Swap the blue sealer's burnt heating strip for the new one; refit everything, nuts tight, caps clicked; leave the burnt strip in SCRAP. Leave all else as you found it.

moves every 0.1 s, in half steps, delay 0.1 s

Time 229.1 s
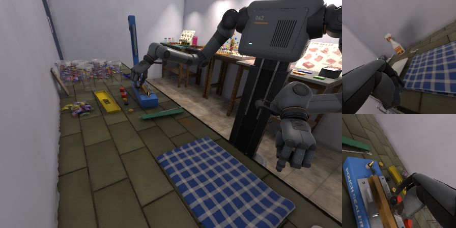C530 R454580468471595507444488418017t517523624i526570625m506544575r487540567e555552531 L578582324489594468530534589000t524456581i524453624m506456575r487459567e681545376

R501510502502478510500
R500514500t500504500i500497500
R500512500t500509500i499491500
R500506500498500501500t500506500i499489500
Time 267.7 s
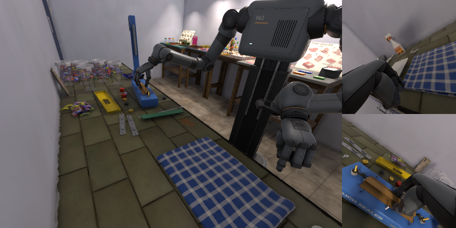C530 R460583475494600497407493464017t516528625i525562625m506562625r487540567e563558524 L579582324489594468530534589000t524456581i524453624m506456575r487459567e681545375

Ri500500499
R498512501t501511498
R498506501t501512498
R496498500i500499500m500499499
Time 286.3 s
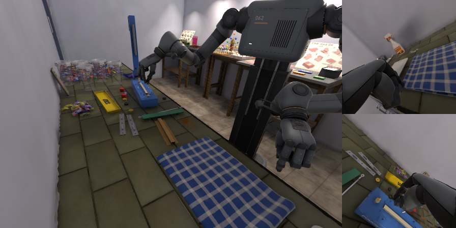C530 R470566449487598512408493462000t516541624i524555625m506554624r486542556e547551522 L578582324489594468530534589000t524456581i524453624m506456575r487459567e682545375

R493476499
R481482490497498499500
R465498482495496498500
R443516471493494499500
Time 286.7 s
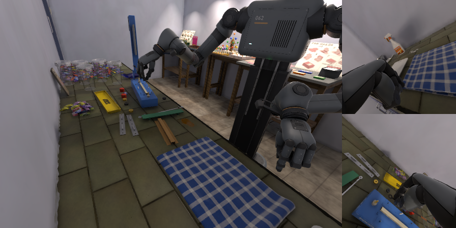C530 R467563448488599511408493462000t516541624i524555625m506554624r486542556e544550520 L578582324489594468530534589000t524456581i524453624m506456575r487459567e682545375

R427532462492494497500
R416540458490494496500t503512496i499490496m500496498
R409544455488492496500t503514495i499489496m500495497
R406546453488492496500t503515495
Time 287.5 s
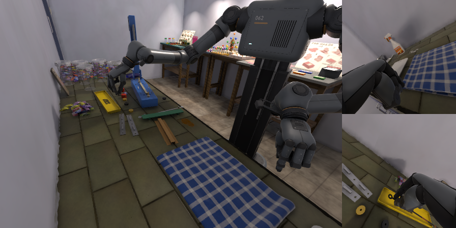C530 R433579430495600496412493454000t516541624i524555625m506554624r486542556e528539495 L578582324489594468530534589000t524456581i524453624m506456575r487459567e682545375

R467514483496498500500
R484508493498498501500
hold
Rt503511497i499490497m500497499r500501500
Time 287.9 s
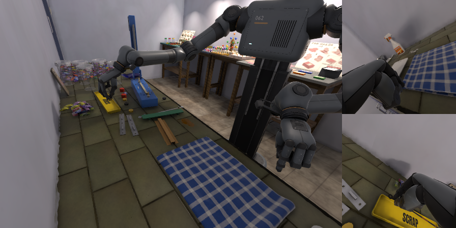C530 R426582427495600493413492452000t516541624i524555625m506554624r486542556e526535490 L578582324489594468530534589000t524456581i524453624m506456575r487459567e682545375

hold
Rt503511496i499490496
Ri499491496
hold
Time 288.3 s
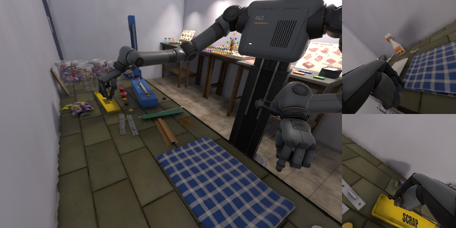C530 R426582427495600493413492452000t516540624i524554626m506554624r486543556e526535490 L578582324489594468530534589000t524456581i524453624m506456575r487459567e682545375

hold
R500510500
R501524502
R501536502
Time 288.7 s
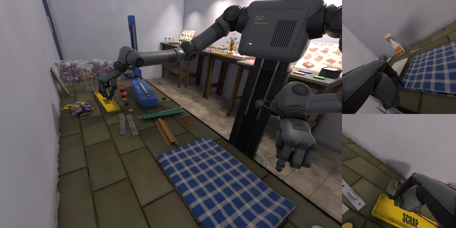C530 R426583427495600493413492452000t516540624i524554625m506554624r486543556e526535490 L578582324489594468530534589000t524456581i524453624m506456575r487459567e682545375

R501542502500502500500
R500540500
R500534500
R500526500
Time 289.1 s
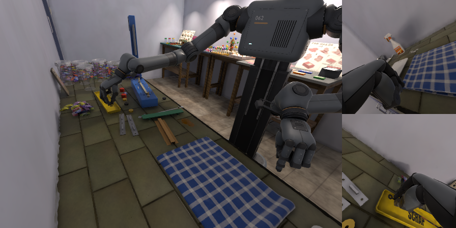C530 R426592427495600493412492453000t516540624i524554625m506554624r486543556e527536487 L578582324489594468530534589000t524456581i524453624m506456575r487459567e682545375

R500520500
R500510500
hold
hold
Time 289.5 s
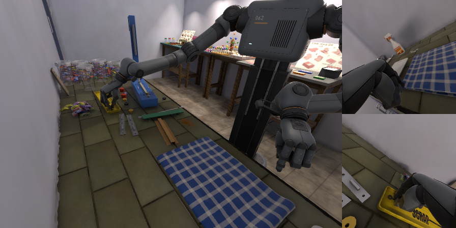C530 R426595427494600493412492453000t516540624i524554625m506554624r486543556e527536486 L578582324489594468530534589000t524456581i524453624m506456575r487459567e682545375

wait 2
Rt501506498i500495498m500499499
Rt499500500i500499500m500499500
Rt500499500i500501500m500501500
Rt500499500i500502500m500502500
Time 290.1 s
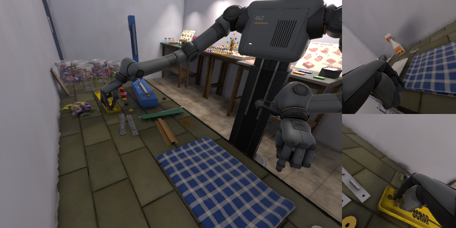C530 R426595427494600493412492453000t516539624i524555625m506554623r486543556e527536486 L578582324489594468530534589000t524456581i524453624m506456575r487459567e682545375

Rt501498500i500502500m500503500
Rt500497500i500503500m500503500
Rt501492499i501507499m500509500r500498504
Rt501491499i501505499m500507501r500497506
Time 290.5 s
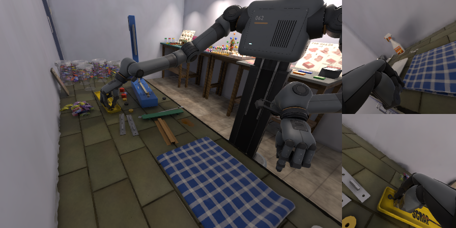C530 R426595427495600493412492453004t516537624i524558625m506557623r486543556e527536486 L578582324489594468530534589000t524456581i524453624m506456575r487459567e682545375

Rt501492499m500503501r500497507
Rt500497500m500500501r500499506
Rt500501501m500500501r500500504
hold
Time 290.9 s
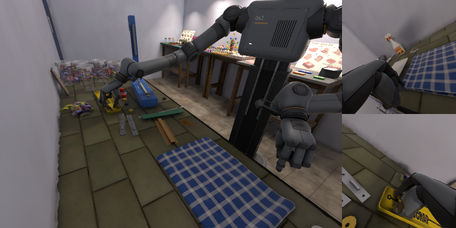C530 R426595428494600493412492453017t517529623i525562625m506562624r487540565e527536486 L578582324489594468530534589000t524456581i524453624m506456575r487459567e682545375

Rt500501500i500499500r500500502
Rt501508498i500496499m500497499r500500499
Rt501512497i500494499m500494498r500500497
Rt500509498i500496499m500496498
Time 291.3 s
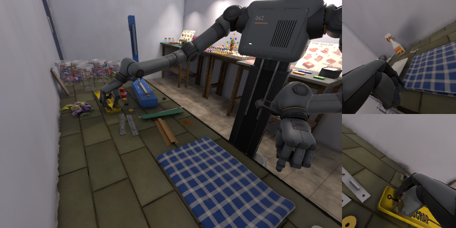C530 R426595428495600493412492453011t517534623i525560624m506560624r487540566e527536486 L578582324489594468530534589000t524456581i524453624m506456575r487459567e682545375

R500496500t499496502i500503501m500503501r500500502
R500484500t499492502
R500468500
R504444500500498500500
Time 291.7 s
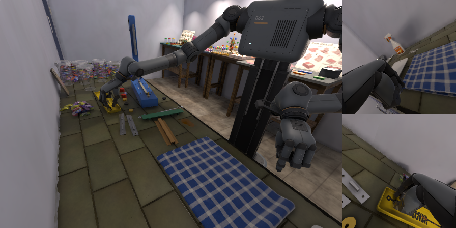C530 R426592427494600493412492453013t517532624i525562625m506562625r487540567e527536487 L578582324489594468530534589000t524456581i524453624m506456575r487459567e682545375

R512428502500494500500t500498500i500501500m500501500
R528432506500484500500i500501500
R551448508498474501500e507514566
R579474514496458501500
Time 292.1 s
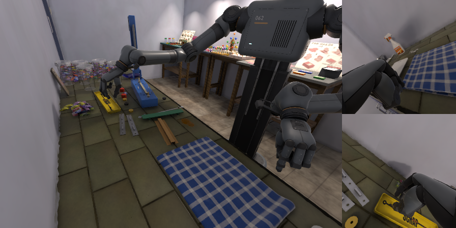C530 R432578428494599492418491444016t517531623i525563625m506563625r487540567e528538497 L578582324489594468530534589000t524456581i524453624m506456575r487459567e682545375

R602494518496446501500 L498500501
R615504519496440501500
R620506515496436501500 L500498500
R620508515496434501500
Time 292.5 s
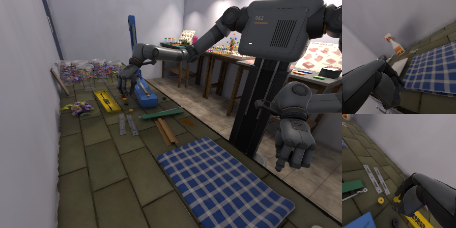C530 R455578431496599488448488415016t517531623i525563625m506563625r487540567e535543517 L578582324489594468531534589000t524456581i524453624m506456575r487459567e681545375

R620508515496434501500 L502500499
R620508515496436500500
R620508515497436499500
R618506515496436501500
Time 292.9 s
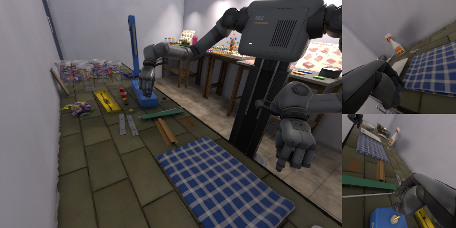C530 R481579434501599485493485401016t517531623i525563625m506563625r487540567e541542529 L578582324489594468530534589000t524456581i524453624m506456575r487459567e681545375

R618508515496436501500
R614510515497438499500e520502522
R607516513497442499500
R581532509497456499500
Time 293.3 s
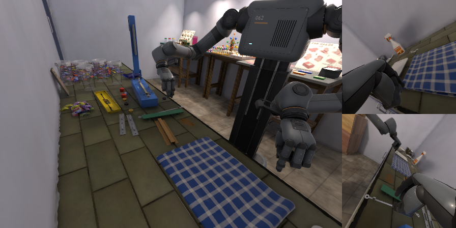C530 R506581438507599485537484408016t517531623i525563625m506563625r487540567e545542535 L578582324489594468530534589000t524456581i524453624m506456575r487459567e681545375

R554546506498470501500
R529546503500484500500
R512538502499494498500
R502522499
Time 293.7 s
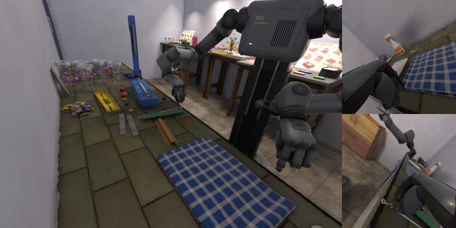C530 R513590439509599485550483415016t517531623i525563625m506563625r487540567e547544535 L578582324489594468530534589000t524456581i524453624m506456575r487459567e681545375

hold
hold
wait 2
R500512500505498502500
R500526500511498506500
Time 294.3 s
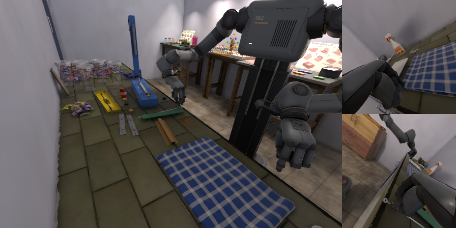C530 R513591438509599485550483415016t517531623i525563625m506563625r487540567e547544534 L578582324489594468530534589000t524456581i524453624m506456575r487459567e681545375

R502532499514498507500
R502528499513500506500
R500516500
hold
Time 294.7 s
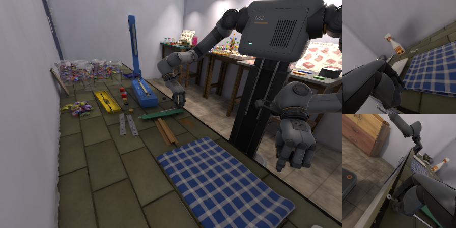C530 R513596439504600494551493414015t517531623i525563625m506563625r487540567e545544533 L578582324489594468530534589000t524456581i524453624m506456575r487459567e681545375

hold
hold
hold
R501510502494504496500t499498501
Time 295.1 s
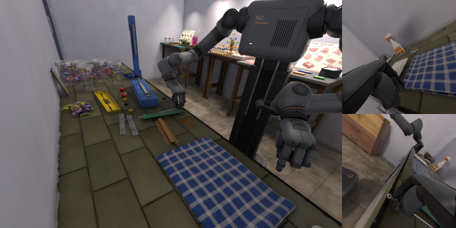C530 R513596439504600495551494414015t517532623i525563625m506563625r487540567e545544533 L578582324489594468530534589000t524456581i524453624m506456575r487459567e681545375

R501508502489510494500
R501508504487512494500
R501508504487510494500t500501501i500497500m500497500
R501508502490506496500t500504500i499494500m500495500
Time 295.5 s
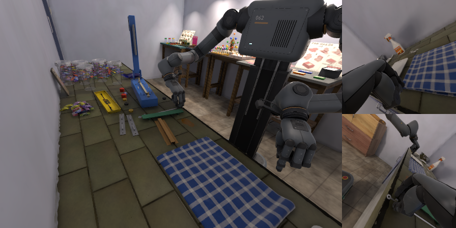C530 R513596439506599488545487412015t516532623i525563625m506563625r487540567e549545535 L578582324489594468530534589000t524456581i524453624m506456575r487459567e681545375

R500508500t501505500m500495500
R502508499t500506500i499494500m500494500
Rt500505500i499494500m500494500
Rt500505500i499494500m500494500
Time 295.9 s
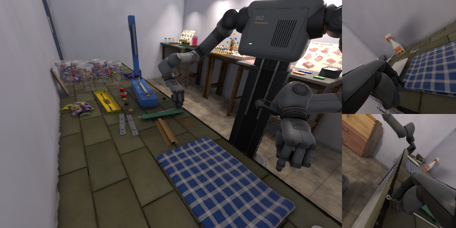C530 R513596439507599485543483411004t516536624i524556625m506556625r487540567e550545536 L578582324489594468530534589000t524456581i524453624m506456575r487459567e681545375

Ri500498500
Rt501507498i500496498m500498499r500500499
Rt502512495i499493496m500497497r500500497
Rt503517493i499492496m500495496
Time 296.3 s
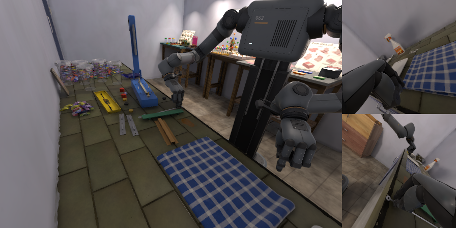C530 R513596439507599485543483411000t516537624i524553626m506551625r487540567e550545536 L578582324489594468530534589000t524456581i524453624m506456575r487459567e681545375

Rr500500497
R503494501500502500500t503514495i499488495m500496498r500500497
R503482503t502513496m500497499r500500497
R503474507500504500500r500500497 L500500500
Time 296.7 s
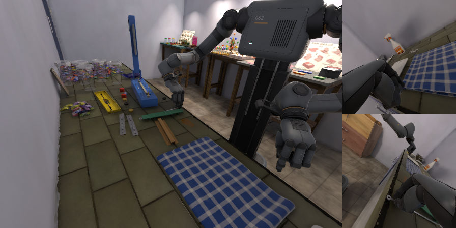C530 R513595439507599485543483411000t516540623i524555625m506548622r487540562e550545537 L578582324489594468530534589000t524456581i524453624m506456575r487459567e681545375

R504470509
R503472507500502500500r500501497
R503476503499502498500
R501486502
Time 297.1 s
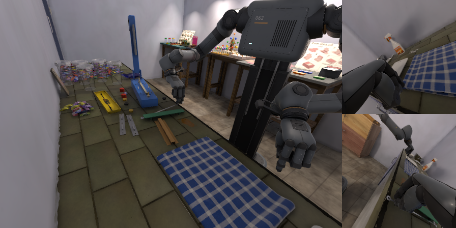C530 R514590440506599485541483410000t516540623i524555625m506548622r487541559e550544539 L578582324489594468530534589000t524456581i524453624m506456575r487459567e681545375

R501496502r500501498
hold
hold
hold
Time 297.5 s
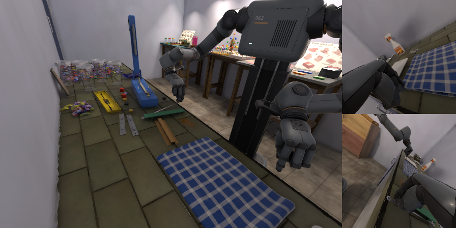C530 R514588441507599484540483410000t516540623i524555625m506548622r487542557e551544539 L578582324489594468530534589000t524456581i524453624m506456575r487459567e681545375

hold
R501500497
hold
hold
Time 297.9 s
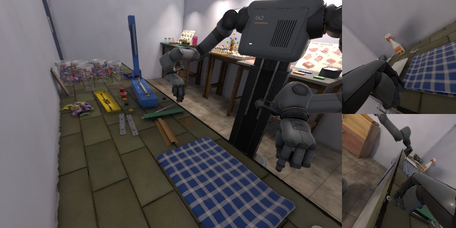C530 R514589440507599484540483410000t516540623i524555625m506548622r487542556e551544539 L578582324489594468530534589000t524456581i524453624m506456575r487459567e681545375

hold
hold
R499500503500508500500
R496498506500514500500
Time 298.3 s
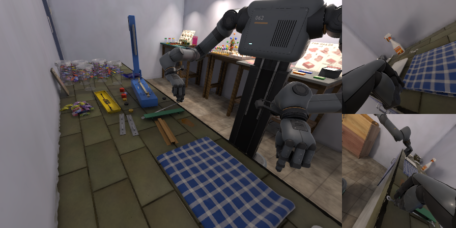C530 R514589440507599484540483410000t516540623i524555625m506548622r487542556e551544540 L578582324489594468530534589000t524456581i524453624m506456575r487459567e681545375

R497498508500516500500
R498498505500516500500
R499500503500512500500
hold
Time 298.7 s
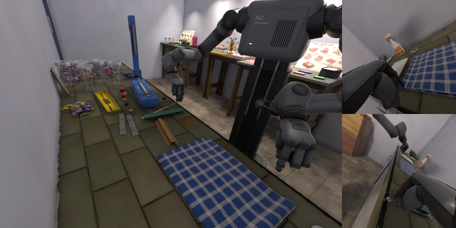C530 R513588442505599484529483406000t516541623i524554625m506548622r487542556e554544542 L578582324489594468530534589000t524456581i524453624m506456575r487459567e681545375

hold
hold
hold
R509504505501508502500
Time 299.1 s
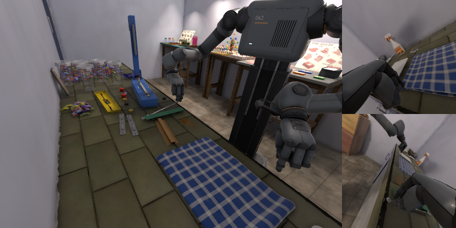C530 R513588442505599484528483405000t516541623i524554625m506548622r487542556e555544542 L578582324489594468530534589000t524456581i524453624m506456575r487459567e681545375

R519508510501516502500
R526512511500520500500
R528512510500522500500t504513495i499488495r500501500
R528512510500524500500t502513495i499493497
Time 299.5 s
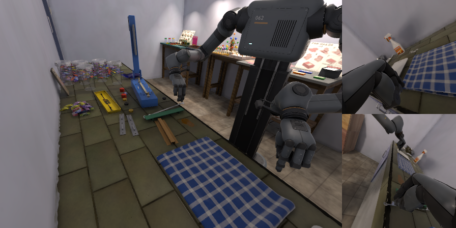C530 R517590444503599483517483403000t516542623i524550624m506549623r487542556e563545546 L578582324489594468530534589000t524456581i524453624m506456575r487459567e681545375

R526512511500524500500
R523514510500520500500
R520518507500516500500
R512520504500510500500
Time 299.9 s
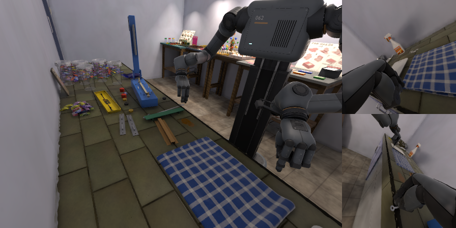C530 R522593445500599483502483401000t516542623i524551624m506549623r486543556e571546549 L578582324489594468530534589000t524456581i524453624m506456575r487459567e681545375

R505520502
Rt502506498i500496499m500499500r500501498
R500504500t501500500i500499500m500502501r500500499
Ri500499500r500499502
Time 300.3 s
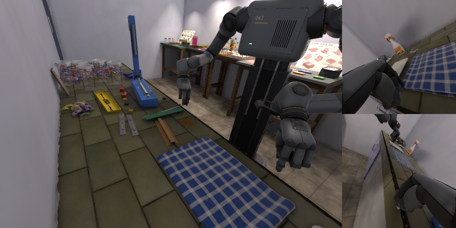C530 R524596446499599483498483401000t516542623i524551624m506549623r486544555e574547549 L578582324489594468530534589000t524456581i524453624m506456575r487459567e681545375

Rr500498504
Rr500499504
Rr500499503
hold
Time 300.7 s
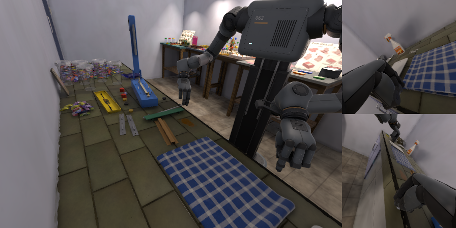C530 R524596446499599483498483401000t516541623i524552625m506551624r487542559e574547549 L578582324489594468530534589000t524456581i524453624m506456575r487459567e681545375

hold
R498488501r500500501
R496476500
R480478493502498499500
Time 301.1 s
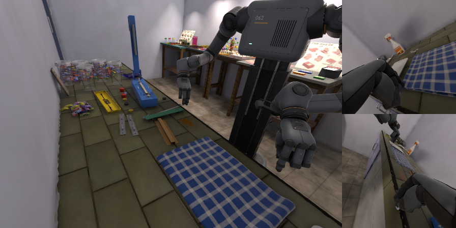C530 R523594446499599483498483401000t516541623i524552625m506551624r487541561e574546549 L578582324489594468530534589000t524456581i524453624m506456575r487459567e681545375

R464486486502494499500
R454494482504492499500
R452500482504492500500
R467512487503494501500
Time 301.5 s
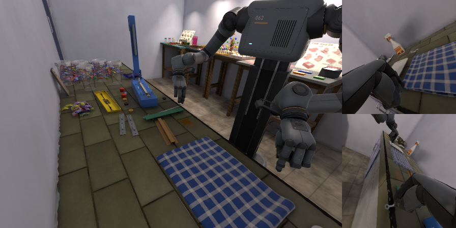C530 R516592443501599485502485401000t516541623i524552625m506551624r487541561e566546546 L578582324489594468530534589000t524456581i524453624m506456575r487459567e681545375

R487520494
R503518503
R510512509e514506503
R513506512500500500500e518502508
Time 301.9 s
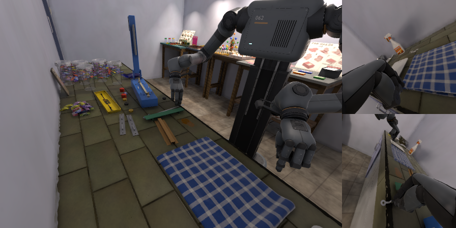C530 R514596443500599486504486401000t516541623i524552625m506551624r487541561e563547544 L578582324489594468530534589000t524456581i524453624m506456575r487459567e681545375

R516502513
R518498512t501507497i500496498m500497499
R518500512t502513495i499493497m500495498r500500499
R518500512t502514495i499492497r500501497
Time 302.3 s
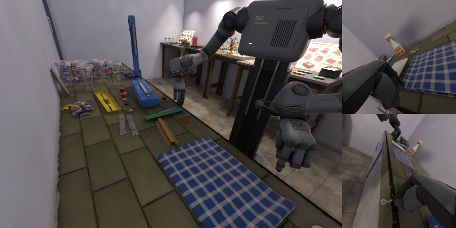C530 R517596445500599486504486401000t516541623i524551624m506550623r487541561e566547546 L578582324489594468530534589000t524456581i524453624m506456575r487459567e681545375

R516496513m500495497
R509488507500498500500r500501497
R503482501500494500500m500496498
R501484502503484501500t502507497i500497498m500500499r500499501
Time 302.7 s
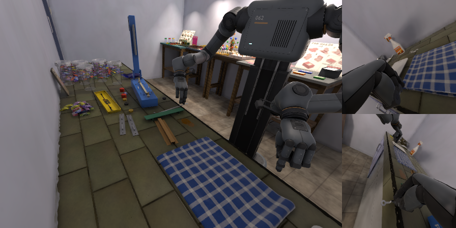C530 R519594447501599486506486401000t516542623i524551625m506549623r486543557e567545549 L578582324489594468530534589000t524456581i524453624m506456575r487459567e681545375

R503492503504472500500t501496500i501508501m500508501r500498506
R506498504504466500500t501489501i501512501m500512501r500498508
R506498504504464500500i501512501m500511502
R506496504504464500500t500492501i501506499m500507501r500500504
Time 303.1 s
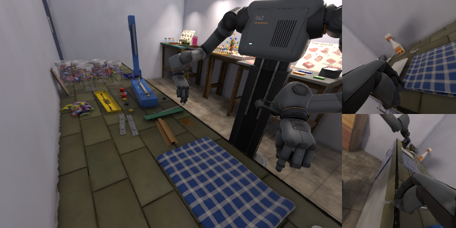C530 R520593448502599489525489404006t517536623i525560625m506558624r487540564e561542548 L578582324489594468530534589000t524456581i524453624m506456575r487459567e681545375

R508496503505466502500
R508498503505470502500
R505498502503474501500t500499500
R503498501502484499500
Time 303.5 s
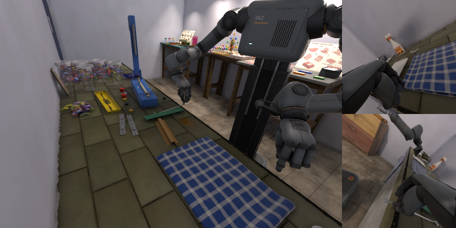C530 R522592449503600493548493412015t517531623i525563624m506563625r487540566e554540546 L578582324489594468530534589000t524456581i524453624m506456575r487459567e681545375

hold
hold
R500500500500500500500
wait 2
R500510500
